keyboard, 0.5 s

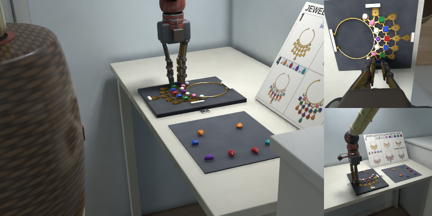R 20 427 1233, 0 100 0, -96 0 -29, 18. Camera 1246, -2 39 92, 100 6 0

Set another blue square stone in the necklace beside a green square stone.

> d13 r9 w1 i1 l4 x1
